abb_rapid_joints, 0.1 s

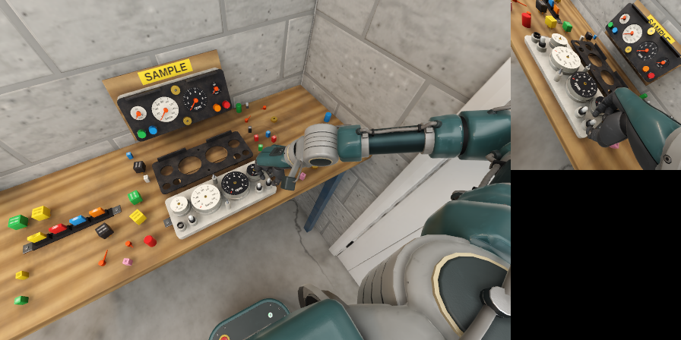R joints 86 81 -114 128 52 -34 32, 413 -216 55, 0 1 -100, 85 53 0, 11, tips 15 28 124, 15 65 125, 7 43 74, -9 39 64, -21 39 58. Torso joints 738. Base. Camera 117 -36 599, 52 -24 -82, -43 -90 0
MoveAbsJ [85.7,81.0,-114.4,127.8,51.5,-34.1,31.5], vmax, fine, tool0;
g_MoveTo 10.8;
Set_thumb [15.1,28.4,124.3];
Set_index [15.0,65.1,125.4];
Set_middle [6.7,43.3,73.8];
Set_ring [-9.5,39.4,64.5];
Set_little [-21.4,39.1,57.6];
Set_torso [738.5];
Set_base [0.0,0.0,0.0];

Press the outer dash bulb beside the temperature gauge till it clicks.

MoveAbsJ [85.8,81.0,-114.3,127.8,51.7,-34.2,31.5], vmax, fine, tool0;
g_MoveTo 10.7;
Set_thumb [15.3,27.9,124.3];
Set_index [15.0,64.3,125.4];
Set_middle [6.6,43.6,73.7];
Set_ring [-9.5,40.3,65.1];
Set_little [-21.3,39.1,58.4];
